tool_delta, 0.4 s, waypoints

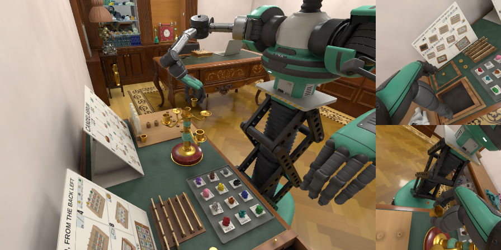R 30 378 808, 0 100 1, 100 0 -1, 22, tips 15 28 124, 24 66 126, 6 65 126, -10 43 56, -22 42 51. L 263 264 242, 1 100 -1, 91 0 40, 96, tips 15 12 123, 21 -106 124, 4 -106 125, -13 -107 122, -28 -104 102. Base. Camera 579, 0 53 85, 100 0 0

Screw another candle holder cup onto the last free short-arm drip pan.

R413535453500500463486t500507498i500496499m500496499r500500500l500500500 L500500500 B500500500
